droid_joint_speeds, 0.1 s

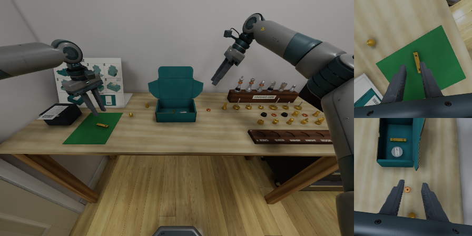R joints 104 32 -86 58 -64 91 -52, 758 -203 190, 5 44 -90, 99 -12 0, 40. L joints 117 55 -109 97 105 -91 107, 603 381 102, 0 -1 -100, -93 38 0, 31. Torso joints 577. Base. Head 0 40. Camera 141 1 452, 76 0 -65, 0 -100 0

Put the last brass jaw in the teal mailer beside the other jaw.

[0.00, 0.00, 0.00, 0.00, 0.00, 0.00, 0.00, 0.69, 0.03, 0.02, -0.08, 0.00, 0.00, 0.04, 0.00, 0.76, 0.000, 0.000, 0.000, 0.00, 0.00, 0.00]
